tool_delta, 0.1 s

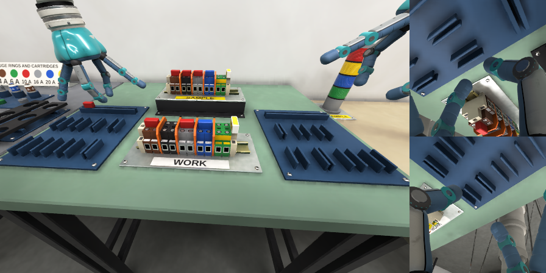R 266 70 231, -24 97 2, -8 0 -100, 46, tips 0 -30 123, 92 0 112, 0 30 123, -96 0 109. L -234 126 342, 14 99 2, -13 0 99, 21, tips 0 17 123, 95 0 110, 0 -17 123, -90 0 114. Base. Head 7 36. Camera 209, 0 59 81, 100 0 0

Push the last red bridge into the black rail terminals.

R500500500500500500500i504500496m500500500r500500501 L537532501499504486501t500501500i501500499m500500500r496500497 B500500500
